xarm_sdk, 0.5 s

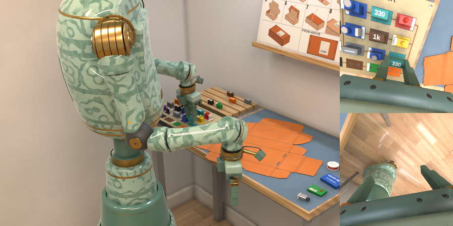R 361 -308 58, 0 0 -100, 0 -100 0, 110. L 246 268 37, 8 6 -100, 61 -79 0, 31. Base. Camera 248 -1554 927, -5 90 -43, 100 2 -7
right.set_servo_cartesian([361.4, -307.9, 57.9, -180.0, 0.0, 0.0])
right.set_gripper_position(850)
left.set_servo_cartesian([245.9, 268.1, 37.0, 179.8, -5.4, 37.5])
left.set_gripper_position(238)
base.move(0.0, 0.0, 0.0)

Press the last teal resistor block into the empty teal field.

left.set_servo_cartesian([246.6, 268.0, 32.0, 179.8, -5.5, 37.4])
left.set_gripper_position(6)
